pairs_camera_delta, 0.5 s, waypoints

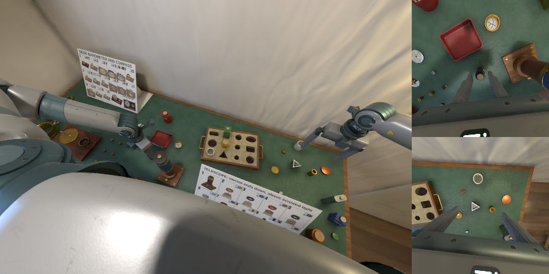R 508 65 691, 0 49 87, 88 41 -23, 128. L -299 82 808, 0 50 87, 76 56 -32, 46. Base. Camera 812, 0 -49 -87

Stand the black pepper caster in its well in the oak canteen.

R: position x=+0 y=+0 z=+0 | L: position x=+0 y=+8 z=+13 rotation rx=+0.1 ry=+0.0 rz=+0.0 | base forward=+0 left=+0 turn_left=+0.0
